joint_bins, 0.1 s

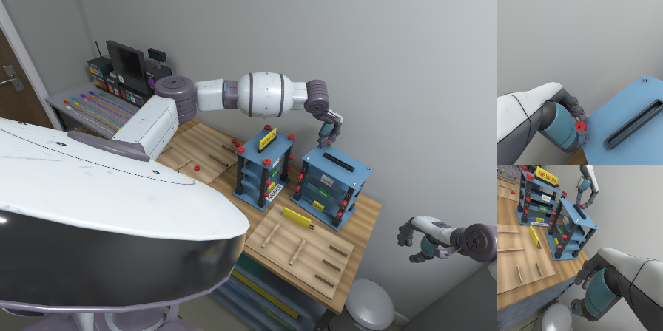R joints 119 59 -111 101 99 -40 -10, 732 -244 197, 1 0 -100, 67 74 1, 31, tips 22 32 153, 33 84 154, 9 83 154. L joints 110 40 -90 82 66 -63 44, 899 193 266, -1 1 -100, -100 7 1, 18, tips 23 -38 153, 33 -75 154, 9 -77 155. Torso joints 513. Base. Camera 68 -180 890, 54 51 -67, 72 -69 5

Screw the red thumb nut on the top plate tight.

128 128 128 128 128 128 128 66 128 128 128 128 128 128 128 128 128 126 129 132 122 148 135 88 8 128 128 128 128 128 128 128 128 128 128 128 128 128
